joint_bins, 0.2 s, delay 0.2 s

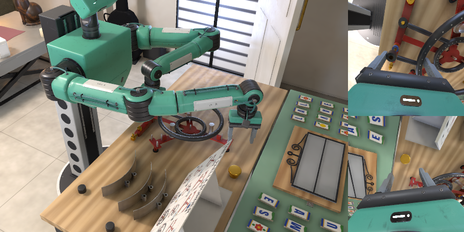R joints 97 4 -89 38 92 -97 99, 788 -65 204, 1 -2 -100, -90 -43 0, 72. L joints 96 20 -93 130 -87 86 30, 349 20 118, 0 2 -100, 98 18 0, 102. Torso joints 559. Base. Camera 968 -973 1006, -36 70 -62, 88 48 3

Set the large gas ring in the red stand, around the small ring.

128 128 128 128 128 128 128 167 128 128 127 128 127 128 128 214 128 128 128 128
